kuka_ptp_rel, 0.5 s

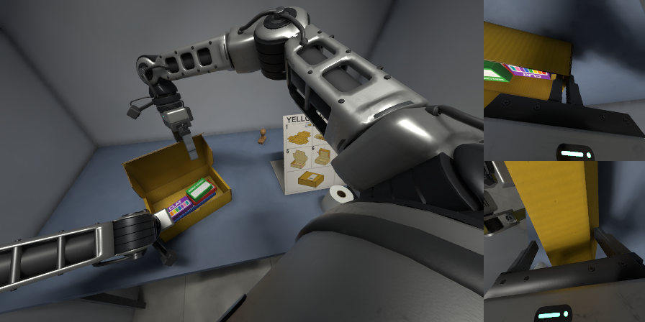R joints 106 22 -118 67 -56 90 -50, 492 -151 231, -30 1 -95, 95 -4 -30, 109. L joints 80 17 -115 109 -141 74 -73, 422 24 69, 52 -2 -86, 4 100 0, 9. Torso joints 467. Base. Head -39 45. Camera 102 -51 543, 56 -44 -70, -62 -78 0

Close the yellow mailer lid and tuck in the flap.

R: PTP_REL {A1 -4.42, A2 -3.32, A3 -0.15, A4 -8.14, A5 7.05, A6 11.19, A7 -3.03}
R: GRIP(100.5)
L: GRIP(0.0)
